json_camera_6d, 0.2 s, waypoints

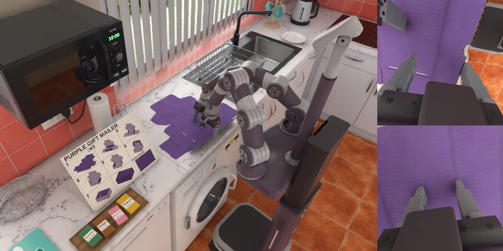R 59 -25 1784, -24 84 49, -71 -50 49, 55. L 114 24 1656, -4 63 78, 71 56 -42, 81. Base. Camera 2137, 2 -73 -69
{"right": {"position": [0.059, -0.025, 1.784], "rotation": [-0.658, 0.231, -0.717, -0.713, -0.498, 0.494], "gripper": 0.055}, "left": {"position": [0.114, 0.024, 1.656], "rotation": [0.699, -0.537, 0.473, 0.714, 0.561, -0.418], "gripper": 0.081}, "base": [0.000, 0.000, 0.000]}

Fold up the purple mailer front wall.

{"right": {"position": [0.061, -0.016, 1.789], "rotation": [-0.655, 0.234, -0.718, -0.718, -0.487, 0.497], "gripper": 0.055}, "left": {"position": [0.082, 0.005, 1.655], "rotation": [0.703, -0.596, 0.387, 0.711, 0.596, -0.373], "gripper": 0.080}, "base": [0.000, 0.000, 0.000]}
